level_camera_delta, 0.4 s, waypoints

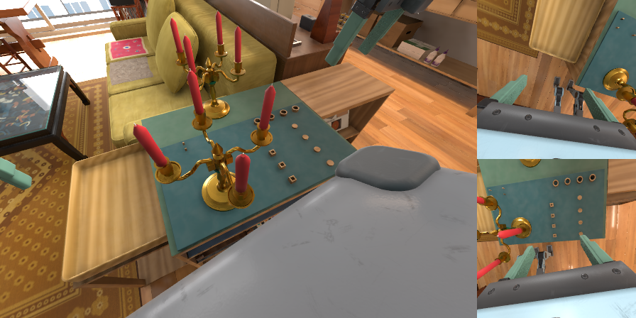R 205 140 345, -15 98 16, 84 4 55, 89. L -369 223 93, 0 100 0, 85 0 53, 110. Base. Head -32 54. Camera 529, 0 81 59, 100 0 0

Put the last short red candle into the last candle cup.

done
